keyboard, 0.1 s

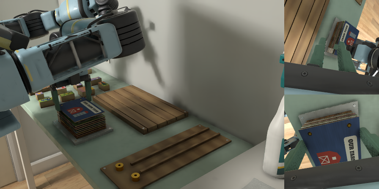R -251 420 939, 0 100 1, 81 0 59, 103. L -124 286 1056, 7 77 -63, -62 -47 -63, 24. Base. Camera 1278, -2 39 92, 100 5 0

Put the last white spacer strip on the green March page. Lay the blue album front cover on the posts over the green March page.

R> f3 x5
